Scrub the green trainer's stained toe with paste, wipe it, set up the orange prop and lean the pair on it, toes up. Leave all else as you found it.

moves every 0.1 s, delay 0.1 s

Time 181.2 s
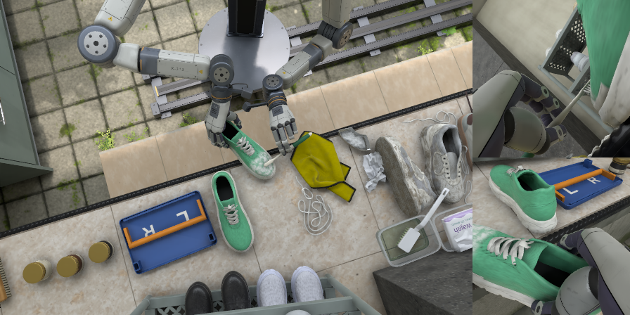C583 R493754303541586470441500419057t515512624i521585626m504584625r488583622l473583609e408702351 L537749291535521409519594529006t518466625i524443626m506448623r490457556l478459551e585770400

L483487485511499489500t497491497i499507497m500501499
L478486482514500486500t497492498i499507498
L477488481514500485500t497492497m500501500
L478492481514500486500t497491497i499508498e484495474
Le495494481
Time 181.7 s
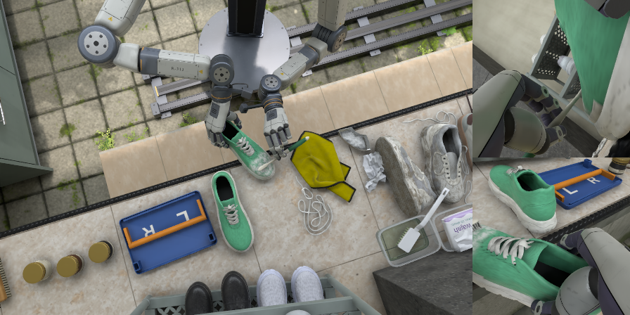C583 R493754303540587470441500419057t515512624i521585626m504584625r488583622l473583609e408702351 L530745285539529413532585542006t517466625i524443626m506447623r490457556l478459551e578771395

L505502504498501502500i499507497
L519508516490500510500m500502499
L524511520486500513500t497492498
L523514519485500514500
L522517518486500514500t497489497i498509498m500502499
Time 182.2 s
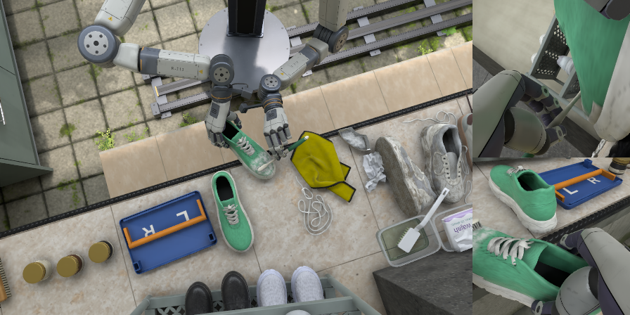C583 R493754303540587470441500419057t515512624i521585626m504584625r488583622l473583609e408702351 L532746287538526411528588538006t517466625i525442626m506447623r490457556l478459551e581770396

L516513515487499513500
L508506508488498514500t496490497i498508498
L502499502489497515500t496492497i498507497m500501499
L500497499490497515500t497493498i499506498m500501500
L501495496492497514500t499494498i499504498m500501500r500500501l500500501
